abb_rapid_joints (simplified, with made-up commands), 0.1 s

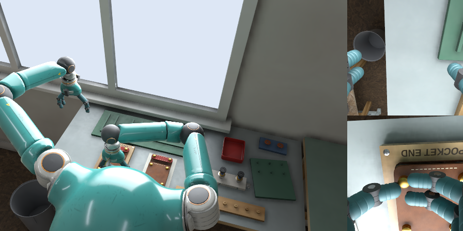R joints 111 13 -74 104 83 -93 24, 305 132 40, -1 0 -100, 0 100 0, 5, tips 0 -13 130, 12 11 130, -12 7 130. L joints 126 91 -101 93 -74 81 -65, 527 405 130, 0 1 -100, -1 -100 -1, 106, tips 0 62 145, 12 -61 147, -12 -61 147. Torso joints 370. Base. Camera -392 -209 1158, 69 12 -71, 23 -97 7
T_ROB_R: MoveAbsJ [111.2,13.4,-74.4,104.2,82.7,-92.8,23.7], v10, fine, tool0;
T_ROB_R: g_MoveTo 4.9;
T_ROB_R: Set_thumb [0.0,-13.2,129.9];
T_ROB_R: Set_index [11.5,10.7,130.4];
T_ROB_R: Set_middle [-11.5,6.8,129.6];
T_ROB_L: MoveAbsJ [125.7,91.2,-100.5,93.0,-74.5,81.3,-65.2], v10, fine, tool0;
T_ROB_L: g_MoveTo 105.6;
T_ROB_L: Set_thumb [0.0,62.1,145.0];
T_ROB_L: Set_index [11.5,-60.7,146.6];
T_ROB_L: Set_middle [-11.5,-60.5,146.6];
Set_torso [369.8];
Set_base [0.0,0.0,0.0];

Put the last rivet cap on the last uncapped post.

T_ROB_R: MoveAbsJ [111.0,13.4,-74.7,104.1,82.3,-92.6,23.7], v20, fine, tool0;
T_ROB_R: g_MoveTo 0.0;
T_ROB_R: Set_thumb [0.0,-10.2,127.5];
T_ROB_R: Set_index [11.5,5.2,127.1];
T_ROB_R: Set_middle [-11.5,6.8,129.5];
T_ROB_L: g_MoveTo 106.2;
T_ROB_L: Set_thumb [0.0,62.0,145.1];
T_ROB_L: Set_index [11.5,-61.0,146.5];
T_ROB_L: Set_middle [-11.5,-60.9,146.5];
Set_base [0.0,-0.1,0.0];
